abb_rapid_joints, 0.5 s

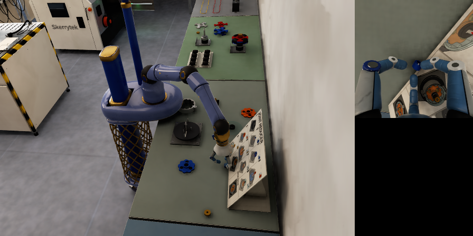R joints 31 65 -27 60 30 59 -61, 511 -423 32, 5 0 -100, 100 4 5, 31, tips 0 -24 133, 20 12 133, -20 11 133. Torso joints 586. Base. Camera 550 -1479 1249, -18 74 -65, 98 16 -9
MoveAbsJ [31.4,64.7,-26.5,59.9,30.4,59.4,-61.1], vmax, fine, tool0;
g_MoveTo 31.1;
Set_thumb [0.0,-23.9,133.0];
Set_index [20.4,12.0,132.9];
Set_middle [-20.2,11.5,132.8];
Set_torso [586.4];
Set_base [0.0,0.0,0.0];

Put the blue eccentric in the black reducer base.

MoveAbsJ [31.9,66.5,-25.8,59.8,30.7,57.5,-61.5], vmax, fine, tool0;
Set_index [20.4,12.0,132.8];
Set_middle [-20.8,11.5,132.9];
Set_base [0.0,0.1,0.0];
